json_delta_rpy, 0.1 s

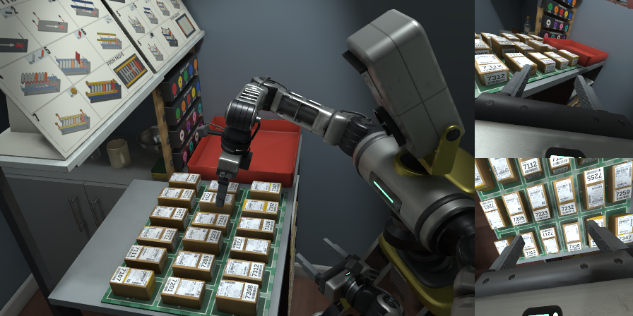R 420 -197 197, 21 -10 -97, -43 -90 0, 110. L 244 -36 79, 33 -94 0, -94 -33 0, 76. Base. Camera 546 568 783, -17 -82 -54, -97 23 -5

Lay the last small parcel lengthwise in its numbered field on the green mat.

{"right": {"position": {"x": 7.1, "y": -10.8, "z": 14.2}, "rotation": {"roll": -0.1, "pitch": -0.7, "yaw": 0.0}}}
